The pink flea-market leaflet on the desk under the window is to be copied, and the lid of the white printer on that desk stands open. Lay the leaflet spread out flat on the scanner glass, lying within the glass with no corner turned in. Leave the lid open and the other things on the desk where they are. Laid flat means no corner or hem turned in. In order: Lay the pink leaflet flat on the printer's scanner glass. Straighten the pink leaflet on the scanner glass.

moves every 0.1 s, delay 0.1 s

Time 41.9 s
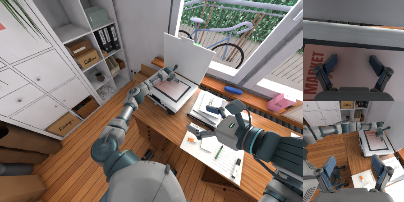C555 R539580294453557567576488564096e618605243 L551670432537581546576501435094e472627352

L498477497
L491466489
L482464479
L474468471
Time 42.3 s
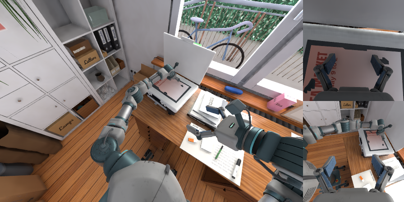C555 R539580294453557567576488564096e618605242 L549662429537581546577502436095e467624352

L469474466500500501500
L468477464
L468478464e458493499
L468478464
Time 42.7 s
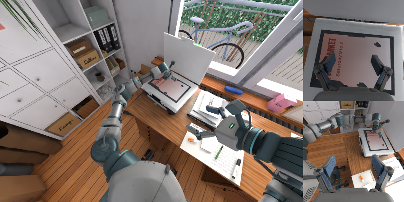C555 R539580293453557567576488564096e618605242 L537650416536580547577503436095e447623354

L469478464
L470479466
L473481469
L479485476
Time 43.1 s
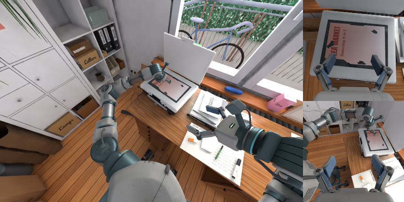C555 R539580294453557567576488564096e618605242 L523641402536580547577502436095e430620353

L486490483
L494494490
L498497496
hold
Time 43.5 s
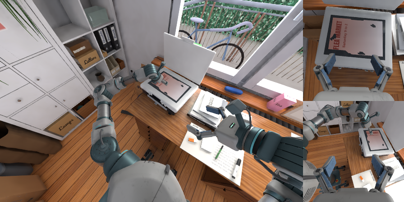C555 R540580294453557567576488564096e619605242 L517637395536581547577502436095e423618351

L500498499
hold
hold
L501498498
hold
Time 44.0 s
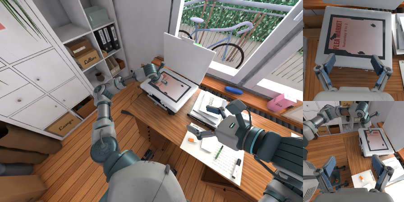C555 R540580294453558567576488564096e619605242 L517637395536581546577502436095e423618351

hold
hold
hold
hold
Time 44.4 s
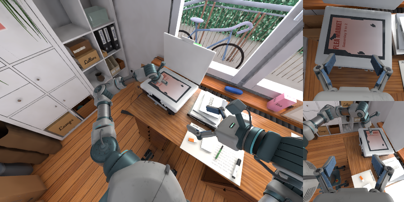C555 R540580294453558567576488564096e619605242 L517637395536581546577502436095e424618351

hold
hold
hold
hold
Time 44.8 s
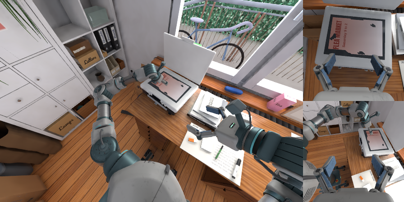C555 R539580294453558567576488564096e618605242 L517637395536581546577502436095e424618351

done
